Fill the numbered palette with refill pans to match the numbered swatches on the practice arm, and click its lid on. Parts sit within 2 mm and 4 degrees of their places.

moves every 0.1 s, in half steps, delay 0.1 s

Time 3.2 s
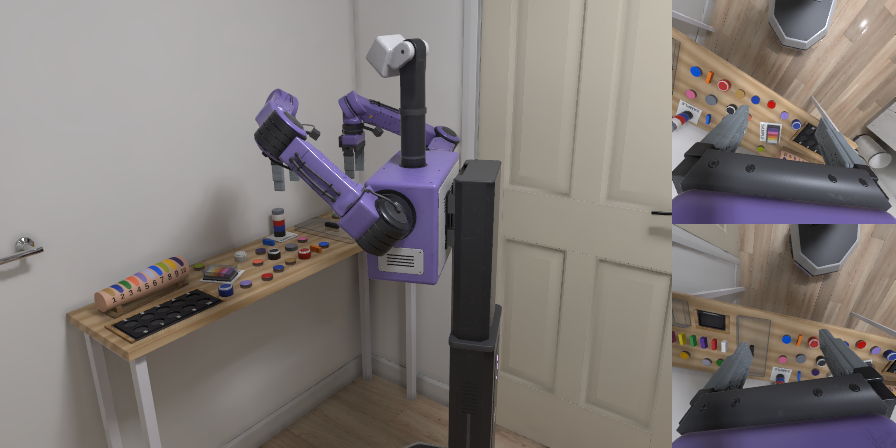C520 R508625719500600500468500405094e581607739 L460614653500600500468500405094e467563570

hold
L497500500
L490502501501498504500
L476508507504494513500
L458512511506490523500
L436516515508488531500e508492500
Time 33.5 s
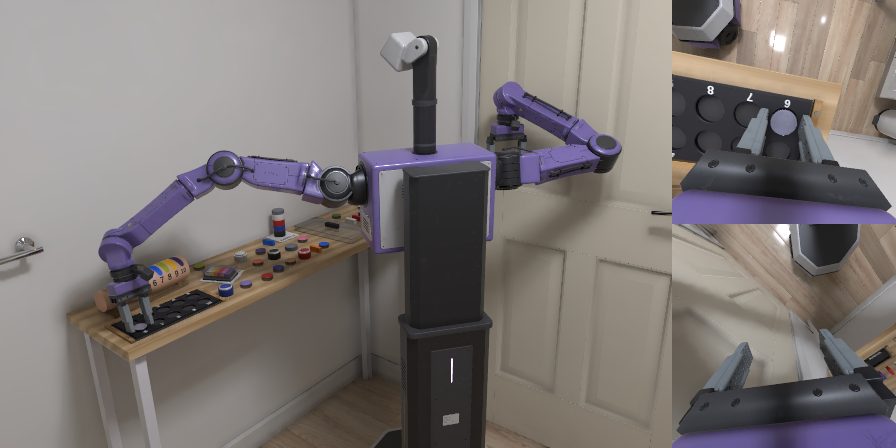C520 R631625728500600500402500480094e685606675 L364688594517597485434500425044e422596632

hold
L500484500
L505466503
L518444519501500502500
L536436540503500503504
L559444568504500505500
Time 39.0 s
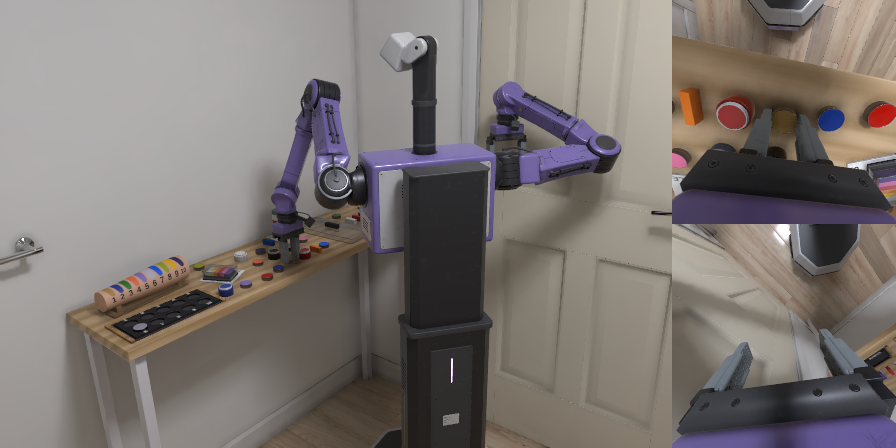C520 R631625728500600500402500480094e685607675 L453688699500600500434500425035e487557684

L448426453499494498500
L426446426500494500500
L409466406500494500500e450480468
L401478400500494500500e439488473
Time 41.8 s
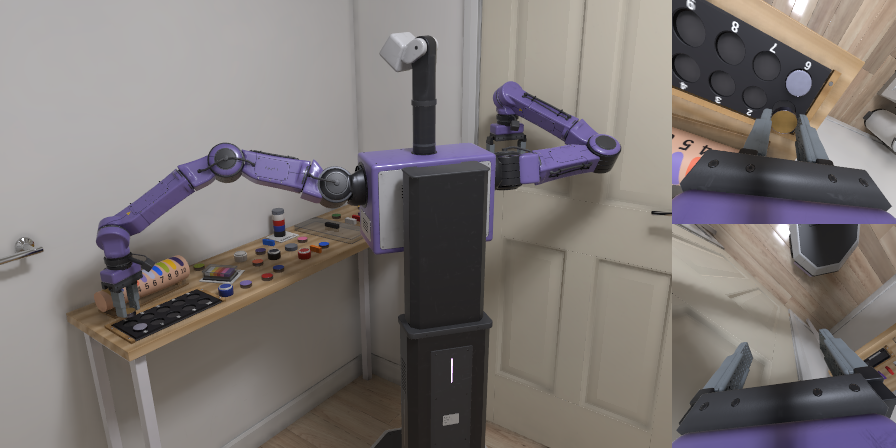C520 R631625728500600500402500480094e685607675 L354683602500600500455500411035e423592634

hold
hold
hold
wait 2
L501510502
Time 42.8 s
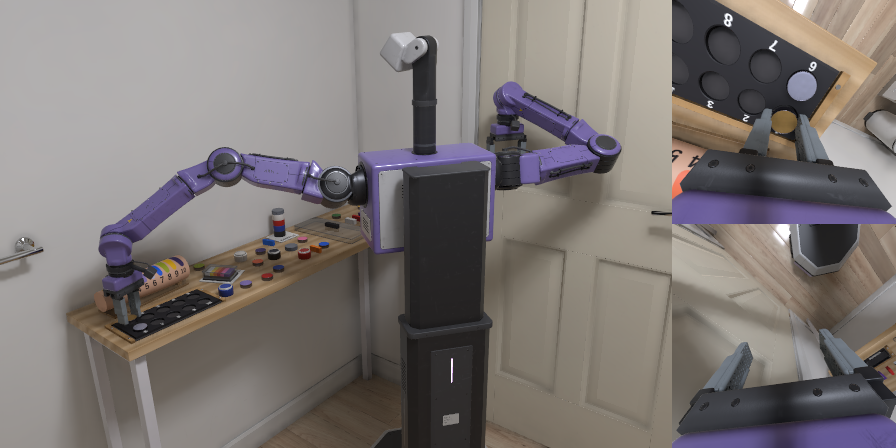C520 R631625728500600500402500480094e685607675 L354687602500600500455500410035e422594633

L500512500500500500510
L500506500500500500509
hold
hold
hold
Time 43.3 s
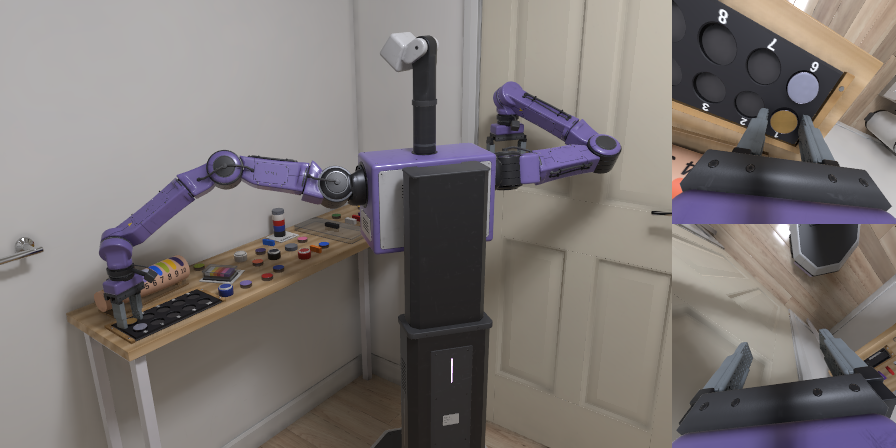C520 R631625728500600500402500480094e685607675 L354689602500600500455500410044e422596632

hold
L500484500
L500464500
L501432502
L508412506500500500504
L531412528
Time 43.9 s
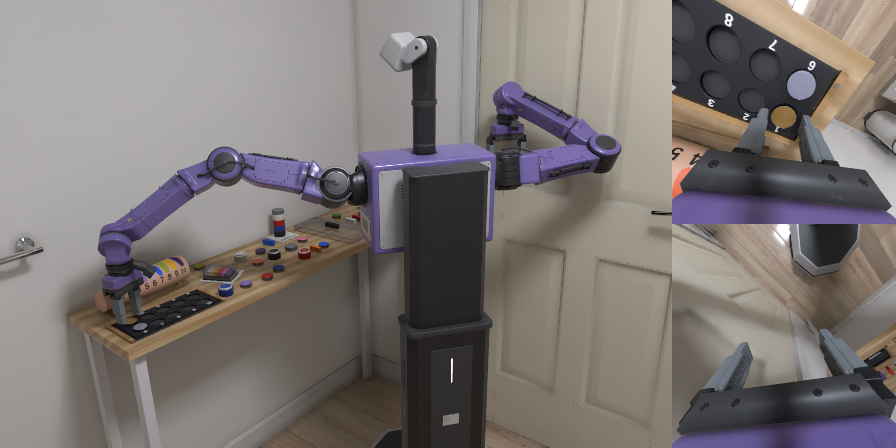C520 R631625728500600500402500480094e685607675 L354685602500600500455500410044e423593633

L558428551
L581454573
L594474585
L601490590e561426580
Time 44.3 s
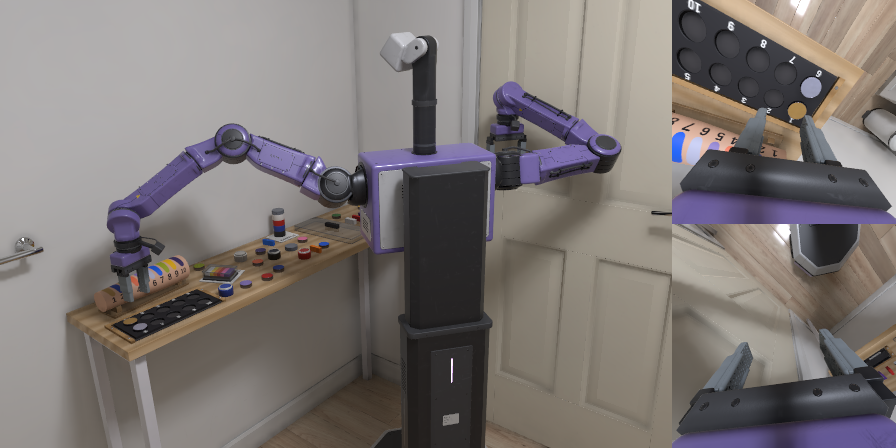C520 R631625728500600500402500480094e685607675 L361672609499600500456500410048e429578642

L602496589
L601500590
L602502592
L602504592
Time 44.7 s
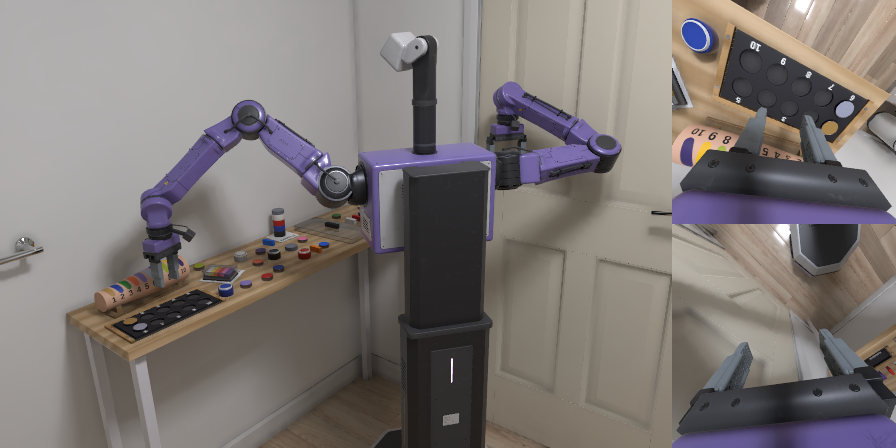C520 R631625728500600500402500480094e685606675 L378670624499600500456500410048e439566655

L604504591
L604506591e574468555
L602508592
L601510590
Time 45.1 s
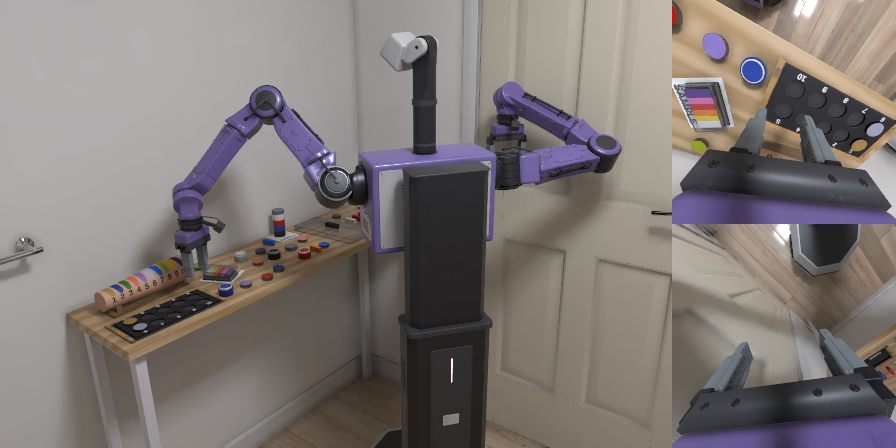C520 R631625728500600500402500480094e685606675 L397671642499600500456500410048e455557667

L601510590
L601512590
L601512590
L602514589e583492535
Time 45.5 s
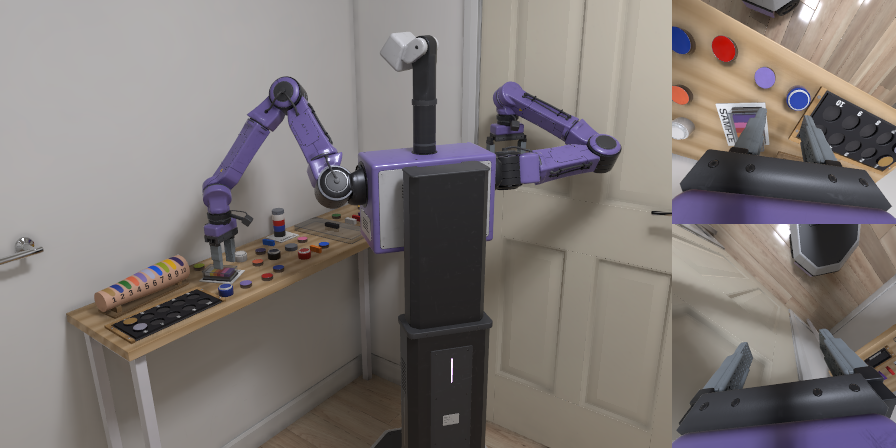C520 R631625728500600500402500480094e685606675 L414672657499600500456500410048e469554673

L601516590
L595520595
L589522598
L583526587
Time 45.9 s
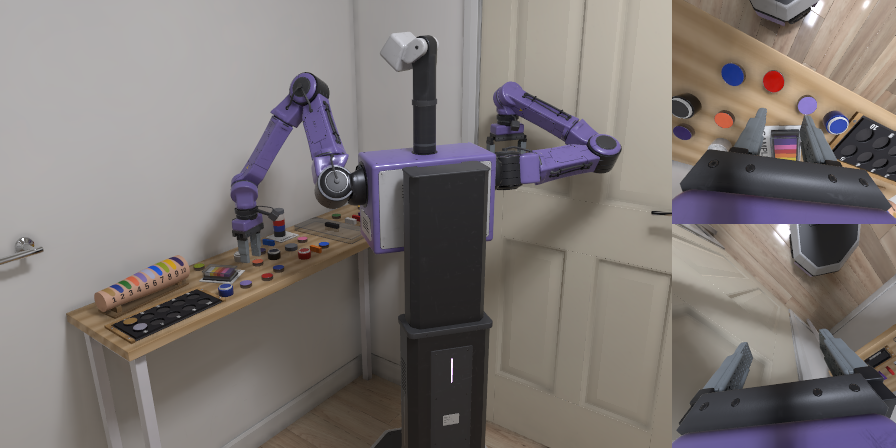C520 R631625728500600500402500480094e685606675 L430675673499600500456499410048e482553679

L579528570
L564528546
L546526527e515508511
L524518514e505506509
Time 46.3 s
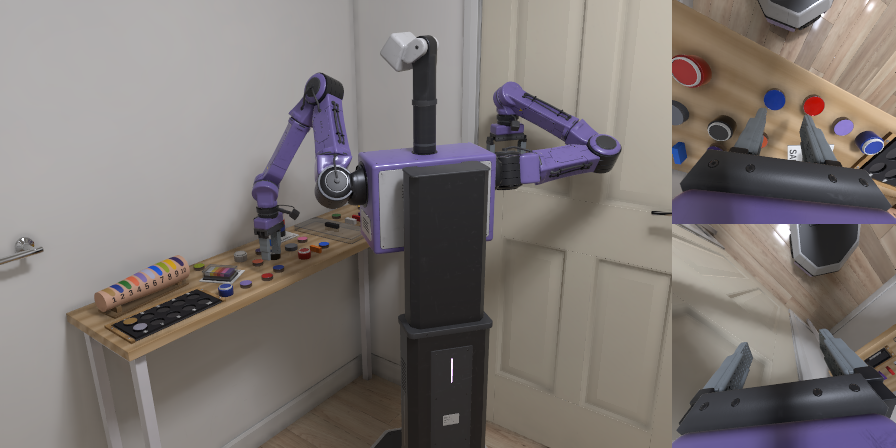C520 R631625728500600500402500480094e685606675 L441679683499600499456499410048e488554681

Le501504504
L504502502
hold
hold
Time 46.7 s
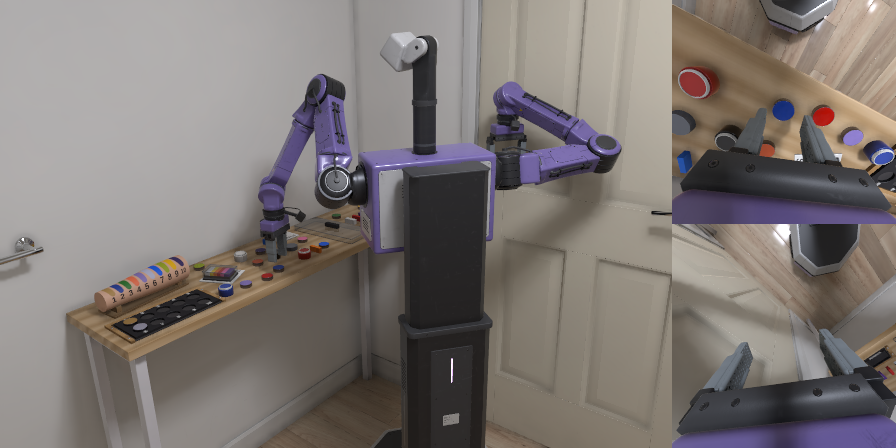C520 R631625728500600500402500480094e685607675 L444681685500600500455500410048e489555682

L500500500
hold
hold
hold
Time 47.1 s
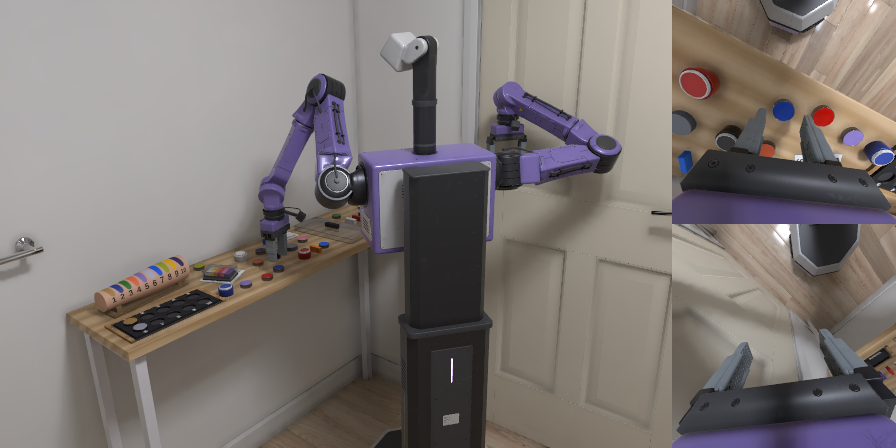C520 R631625728500600500402500480094e685607675 L445681685500600500455500410048e489555682

L498522501
L498542501
L498554501
L498546501
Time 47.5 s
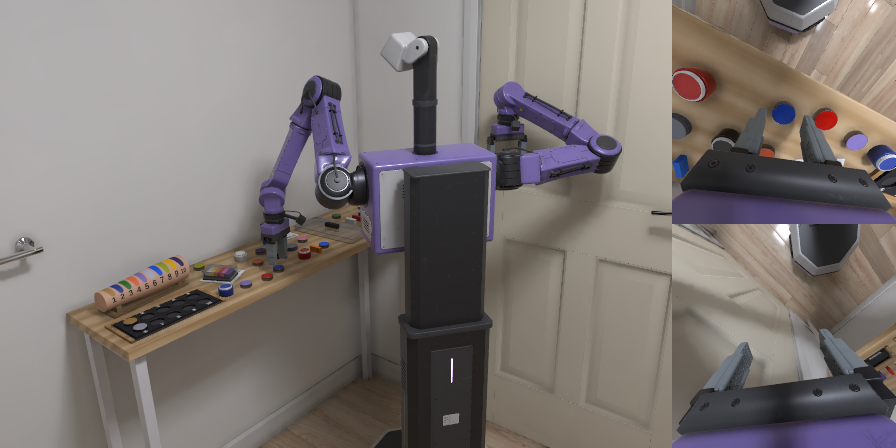C520 R631625728500600500402500480094e685607675 L444685685500600500455500410048e486556683

L497530500
L500512500500500500500
hold
L500498500500500500482
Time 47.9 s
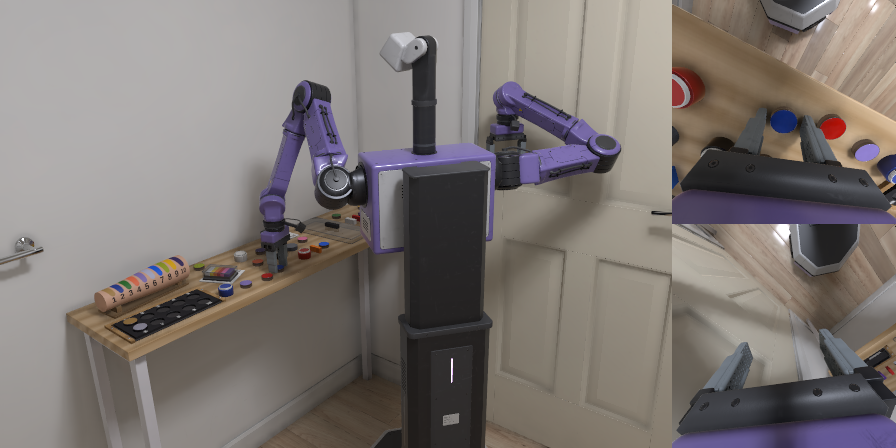C520 R631625728500600500402500480094e685607675 L444690685500600500455500410048e479559684

L500500500
hold
hold
hold
L500500500500500500493
L500500500500500500504
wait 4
L500482500
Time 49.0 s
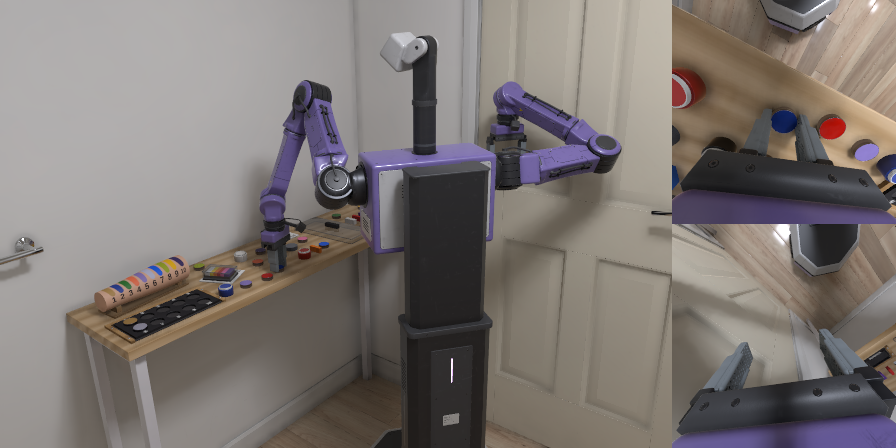C520 R631625728500600500402500480094e685607675 L444690685500600500455500410035e479559684

L497462500
L486434496500496500500
L474420488500492500500e564476480
L448424463500488500500
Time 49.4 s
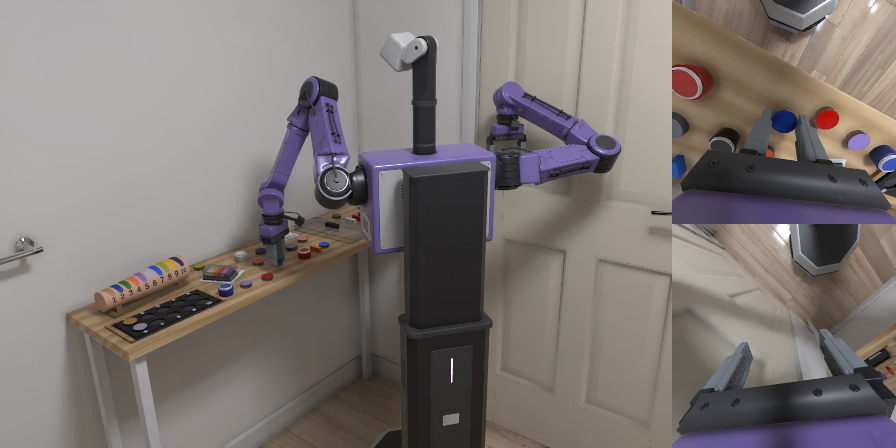C520 R631625728500600500402500480094e685607675 L443683685500600500456500410035e484556683

L425442438500486500500
L409462415500484500500
L402476404497484500500
L400482401497484500500e422506484
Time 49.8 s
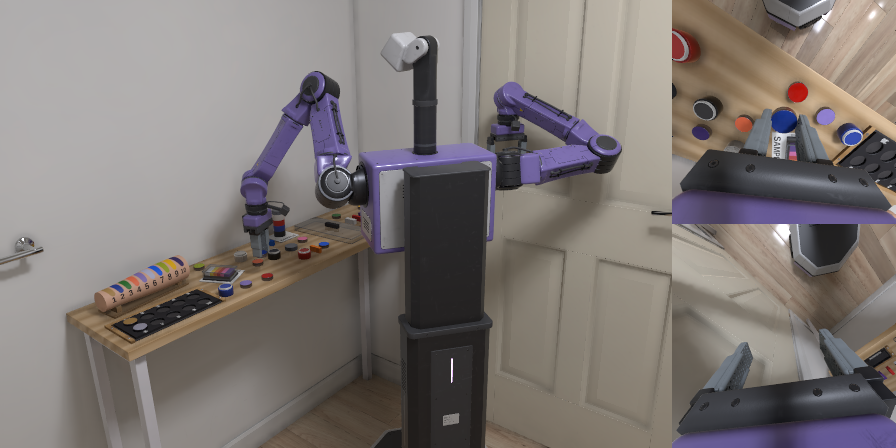C520 R631625728500600500402500480094e685607675 L431673675500600501464501407035e485553678

L398484402498484501500e418512485
L397486404498484501500
L395488405498484501500
L392492405498484501500
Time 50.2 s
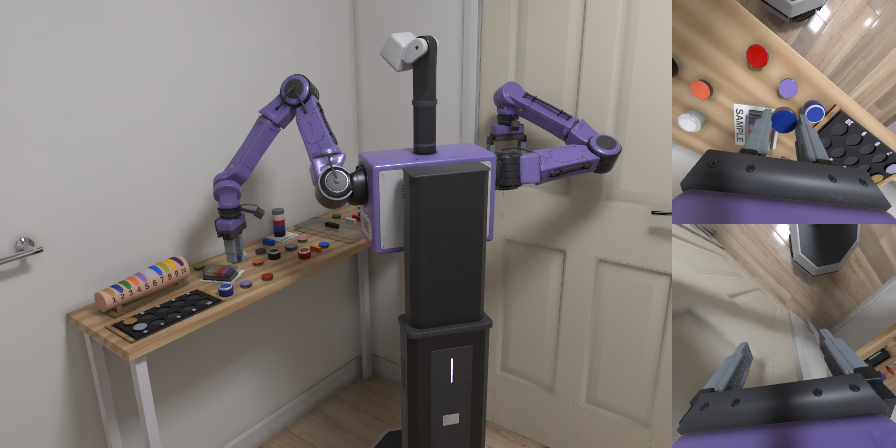C520 R631625728500600500402500480094e685607675 L414670658501600501473501404035e471554675

L391494403498482501500
L391496403498482501500e411534462
L392496405498484501500e413540461
L394498406498484501500e416544455
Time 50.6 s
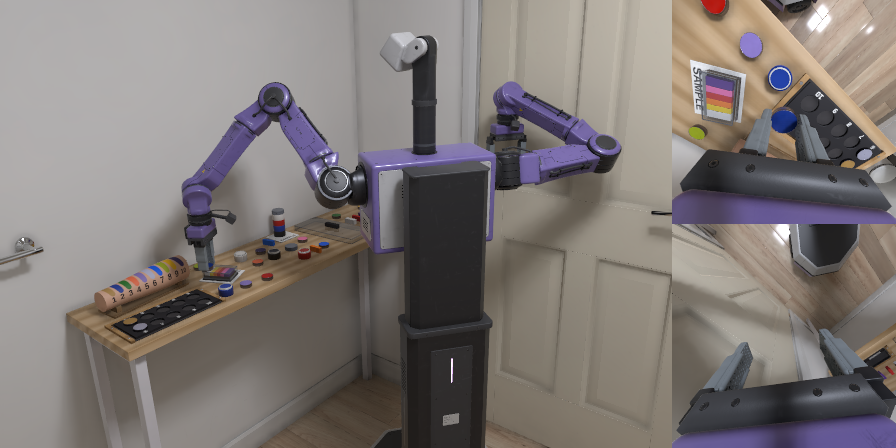C520 R631625728500600500402500480094e685607675 L394669640501600500484501401035e452560667

L392500405500484503500e418548448
L392504405500484503500
L392506405500484503500
L395516408498484501500
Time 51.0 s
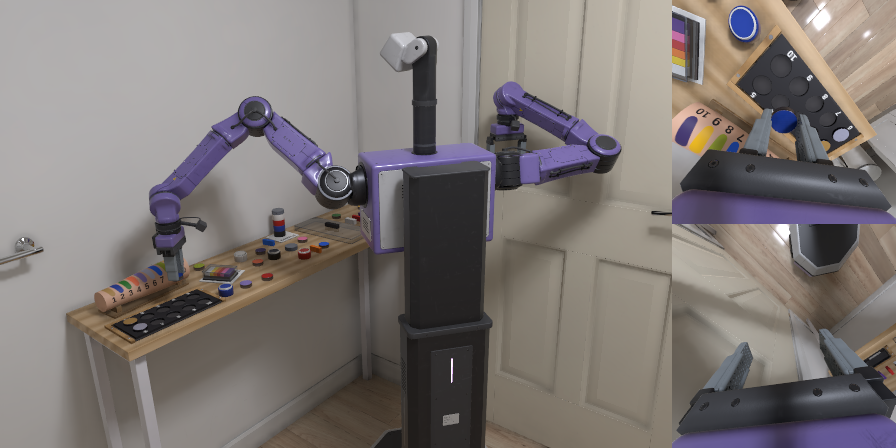C520 R631625728500600500402500480094e685607675 L378669626501600500492500400035e442566660

L402530413498484501500
L425558435498484501500
L454578460500484503500
L479578484500488503500
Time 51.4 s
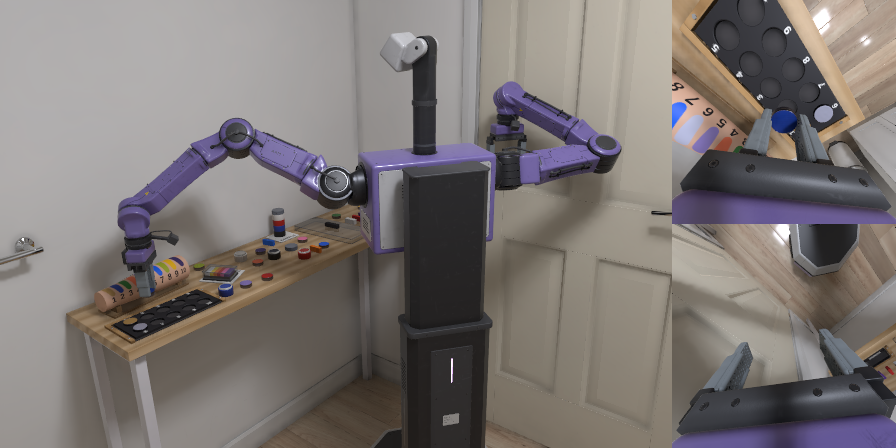C520 R631625728500600500402500480094e685607675 L363677612501600500502500400035e428581646

L492560496500492503500
L498534501
hold
L500504500
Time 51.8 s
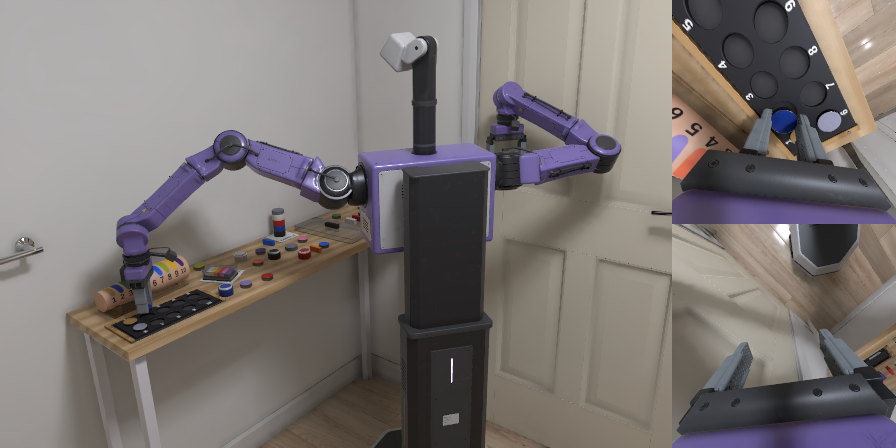C520 R631625728500600500402500480094e685607675 L362684612500600500506500400035e426585644

hold
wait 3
L503508500
L503518500
L502524499
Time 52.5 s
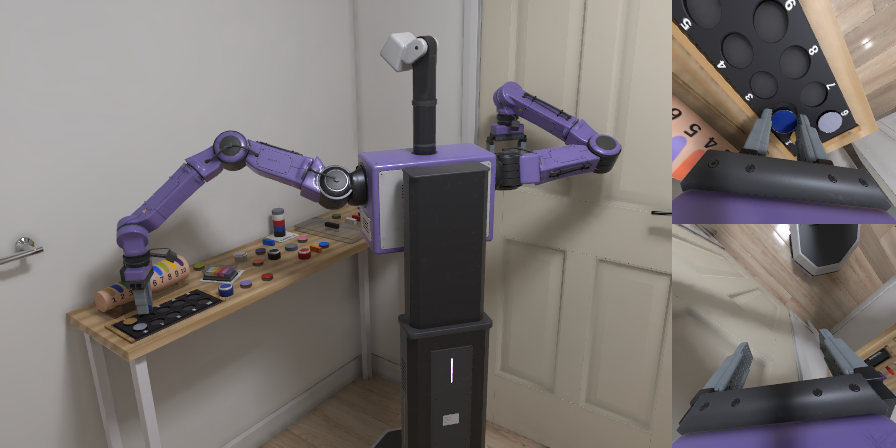C520 R631625728500600500402500480094e685607675 L362685612500600500506500400035e425586644

L500522497
L500516500
L500510500500500500510
L501506502500500500509
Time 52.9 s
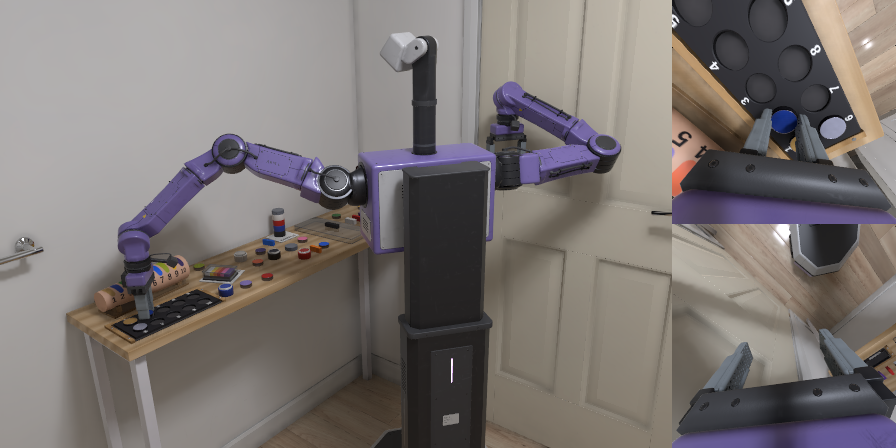C520 R631625728500600500402500480094e685607675 L362689611500600500506500400035e425588644

hold
hold
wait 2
L500482500
L500462500
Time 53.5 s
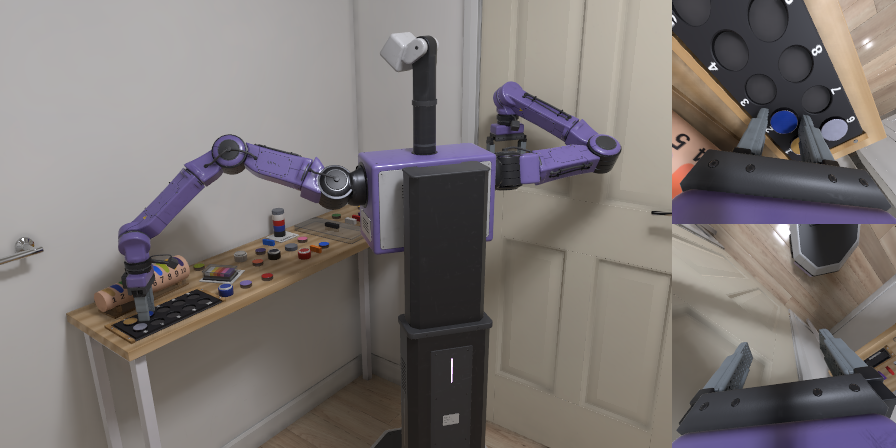C520 R631625728500600500402500480094e685607675 L362689612500600500506500400044e424588643

L503428503
L509408511500500500504
L530412540e540434548
L554434572e551432567
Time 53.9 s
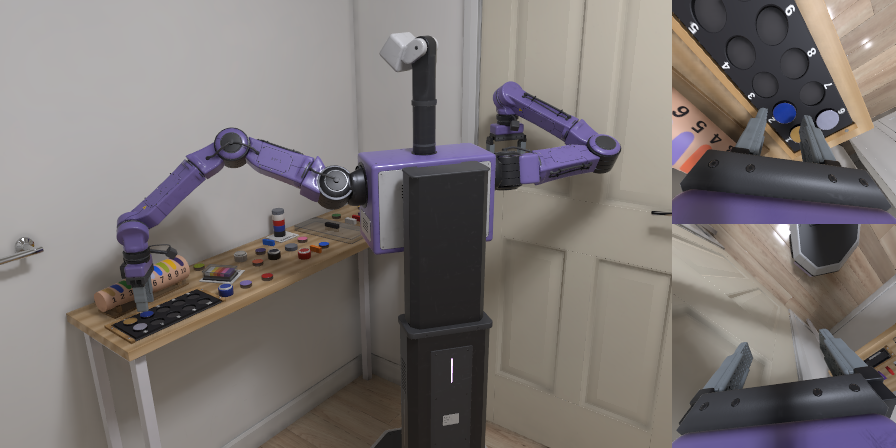C520 R631625728500600500402500480094e685607675 L362680612500600500506500400048e427582646

L575462599e561434580
L582480611e566442580
L586492616502500499500e569450577
L586496616
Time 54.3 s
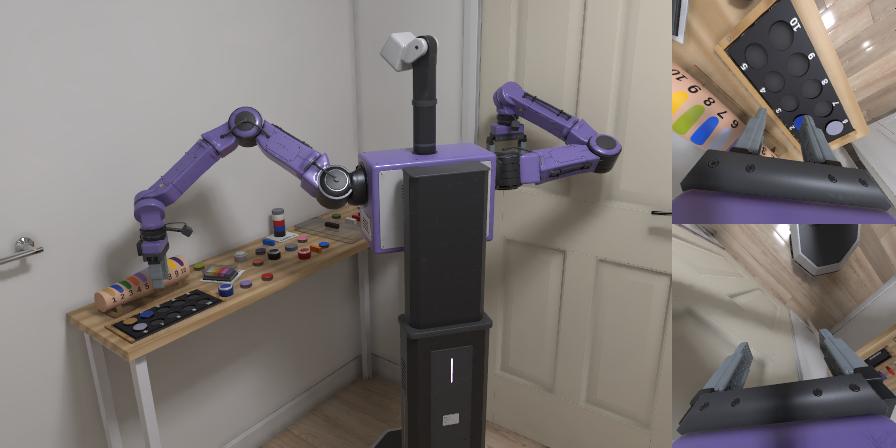C520 R631625728500600500402500480094e685606675 L373671626499600500506500400048e436571658

L586498616
L587496617
L587502617
L587508617
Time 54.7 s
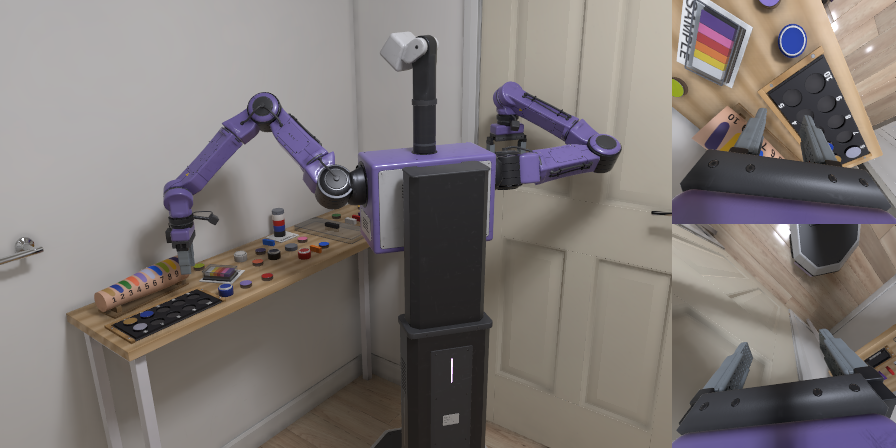C520 R631625728500600500402500480094e685606675 L387670646499600500506500400048e449564670

L586516616e577490555
L585518614e577496553
L585518614
L585518614
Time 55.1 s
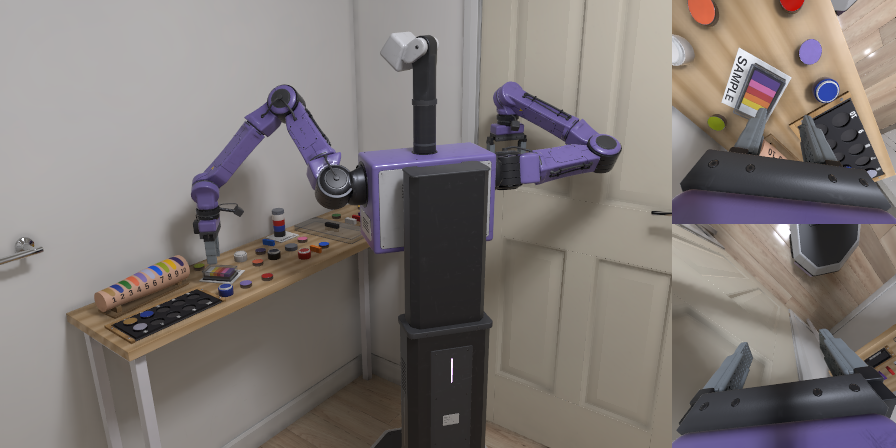C520 R631625728500600500402500480094e685606675 L401672665499600500506500400048e463561679

L586518616
L583522613
L577526605e566516536
L568530592
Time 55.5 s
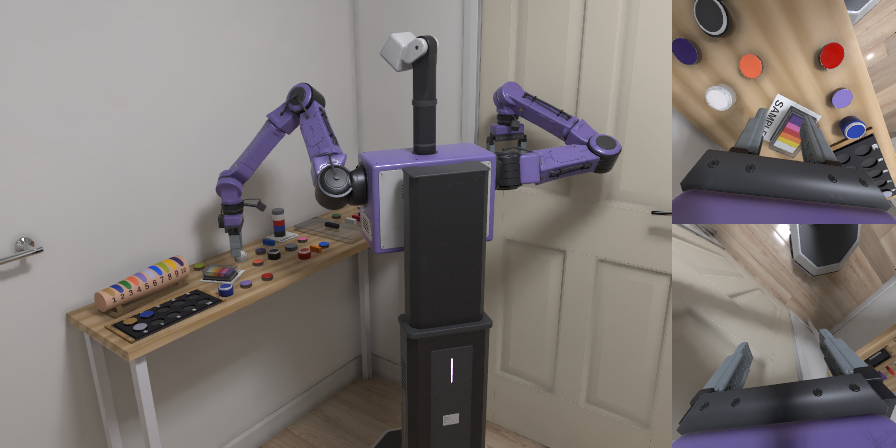C520 R631625728500600500402500480094e685606675 L415675685499600500506500400048e476561686

L550530570
L534526547
L516518523
hold
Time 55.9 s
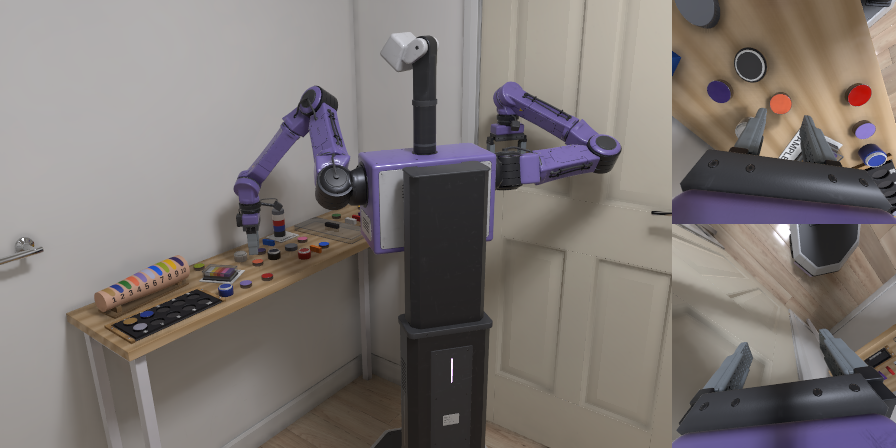C520 R631625728500600500402500480094e685607675 L425680698500600500506500400048e483565691

hold
hold
L500500500500498500500
hold
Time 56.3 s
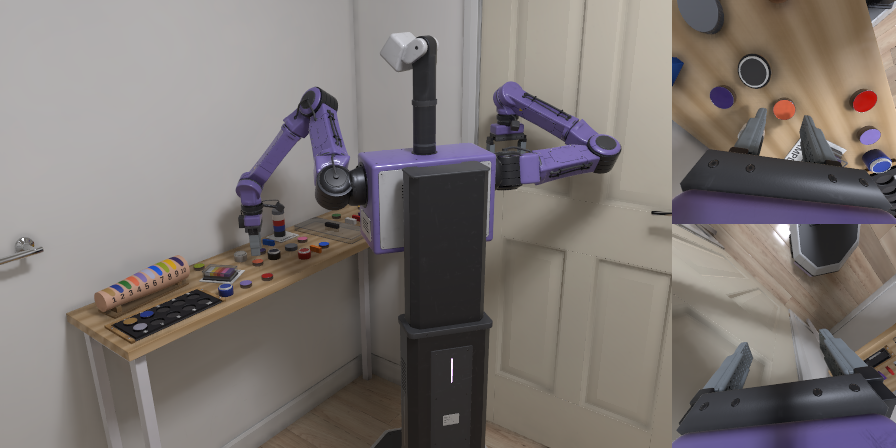C520 R631625728500600500402500480094e685607675 L426681699500600500506500400048e483565691

L500500500
hold
hold
L500522500
L502544499
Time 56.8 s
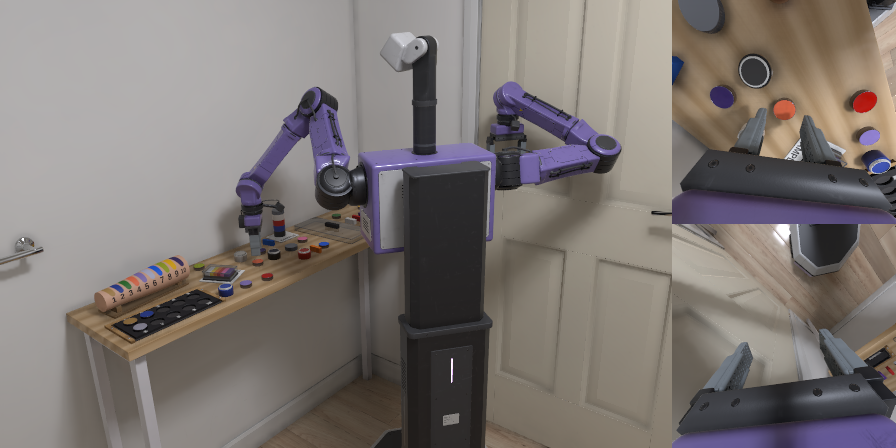C520 R631625728500600500402500480094e685607675 L426681699500600500507500400048e483565691

L502554499
L499546498
L500528500
hold
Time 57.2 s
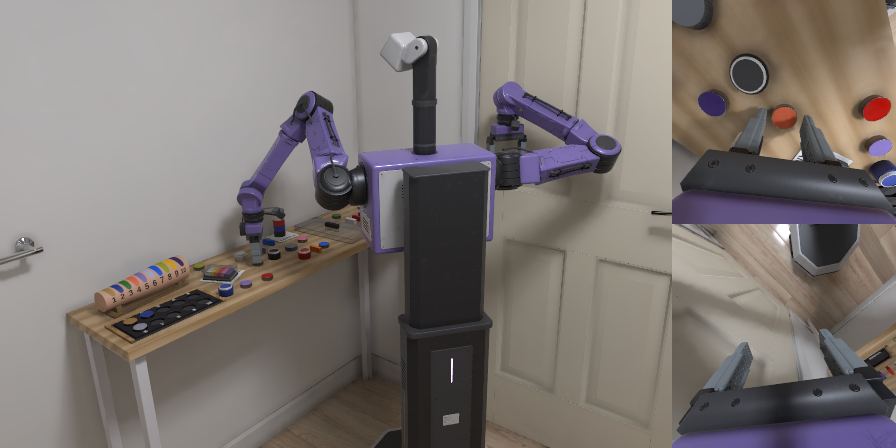C520 R631625728500600500402500480094e685607675 L426689699500600500507500400048e478569693

hold
L500500500500500500482
hold
hold
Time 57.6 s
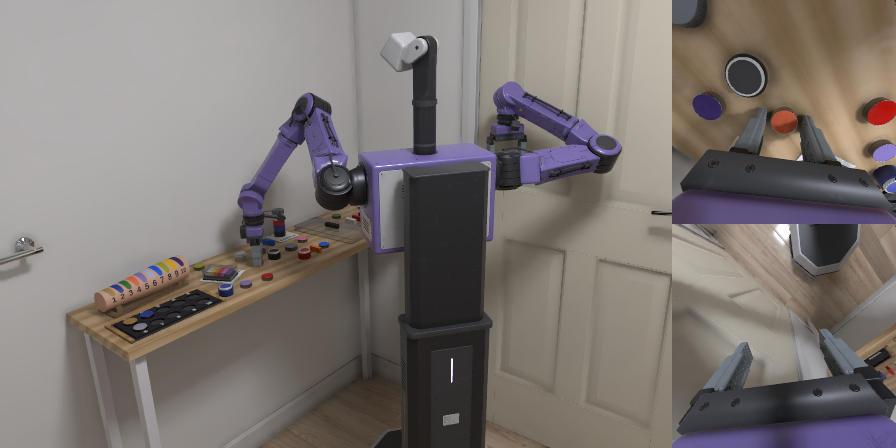C520 R631625728500600500402500480094e685607675 L426690699500600500507500400035e478569694

hold
hold
L500500500500500500494
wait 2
L500484500
L499464498
L494436489e531470484
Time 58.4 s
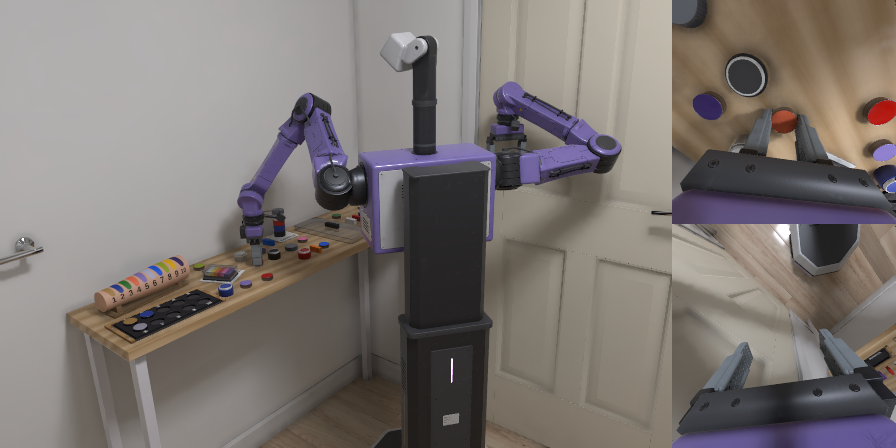C520 R631625728500600500402500480094e685607675 L426689699500600500507500400035e479568693

L486418477
L466424450
L446440423
L431462401
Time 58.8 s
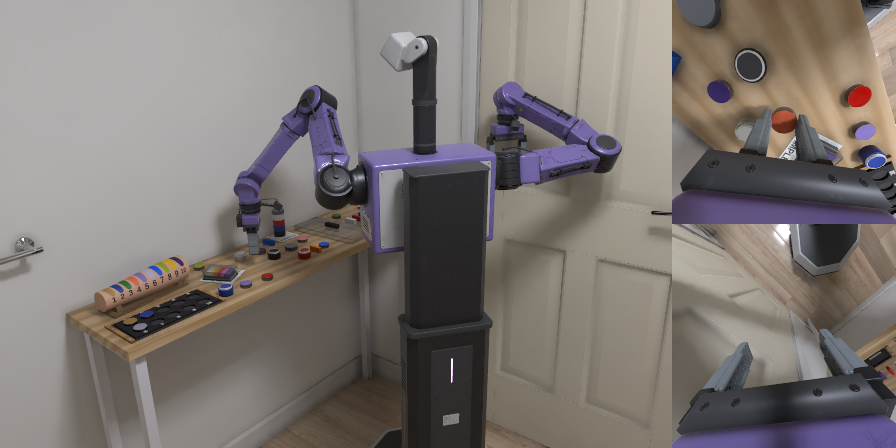C520 R631625728500600500402500480094e685606675 L424678696500600501507501400035e483563690

L423474392
L424482389e436494470
L424484389
L424488389498502501500
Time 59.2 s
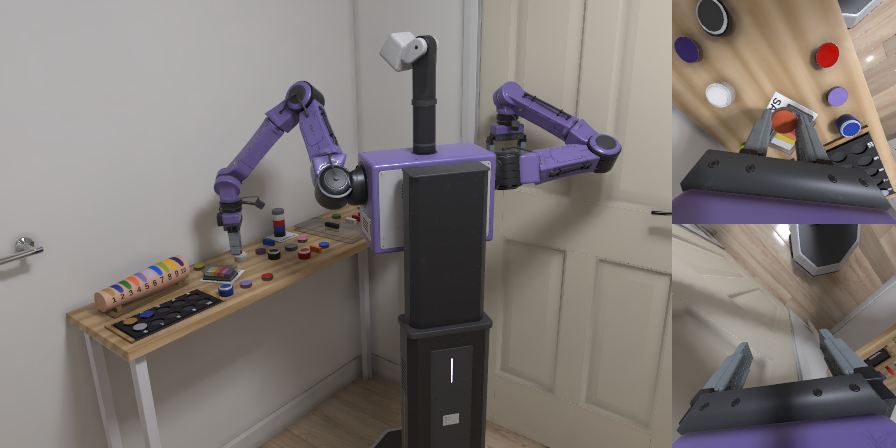C520 R631625728500600500402500480094e685606675 L410672676501600501507501400035e470560682

L424490389
L421494389
L422498388
L424502389
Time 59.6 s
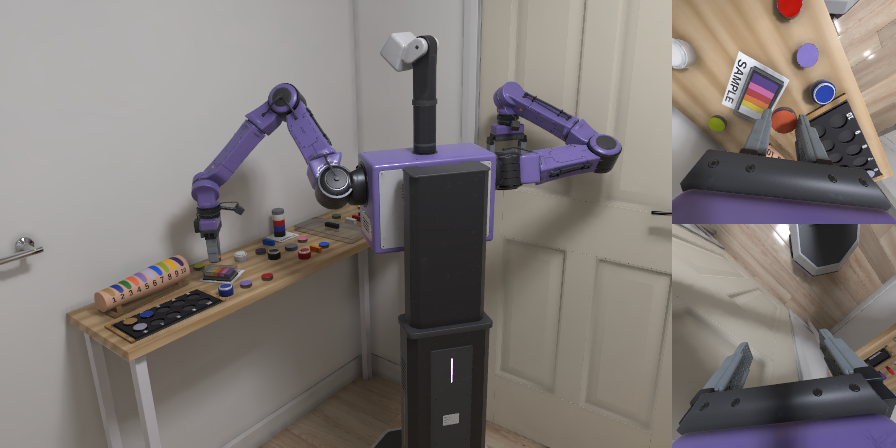C520 R631625728500600500402500480094e685606675 L397670658501600501506501400035e457561674

L424504389e425528450
L423512392
L427526397
L445550421
